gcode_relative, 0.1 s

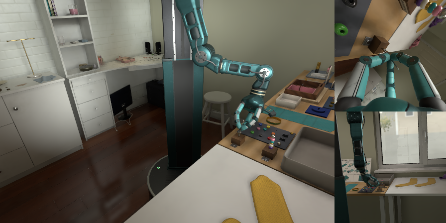R 322 232 69, 64 -51 -57, 49 -29 82, 1, tips 0 -9 151, 8 5 152, -7 4 152. Base. Camera 1019 -11 501, -89 -7 -45, -6 100 -5

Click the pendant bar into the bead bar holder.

G91 G1 X-0.5 Y0.0 Z-0.8 A0.0 B0.0 C0.0 S0.0
